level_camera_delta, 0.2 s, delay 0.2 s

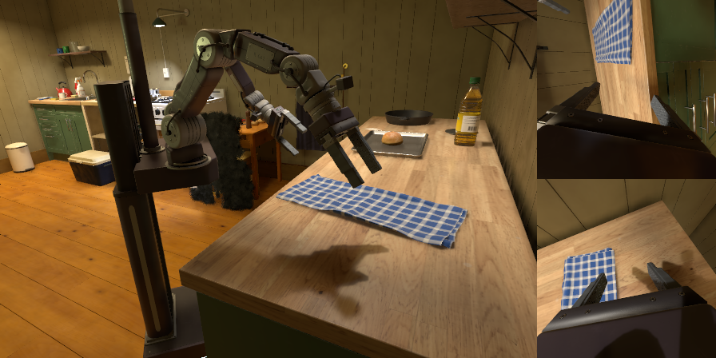R 191 234 627, 48 79 -38, -62 0 -79, 87. L 96 292 1153, 62 52 -59, -21 83 51, 110. Camera 1297, -2 35 94, 100 5 0

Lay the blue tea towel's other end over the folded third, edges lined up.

R411480475505514506515 L500500500
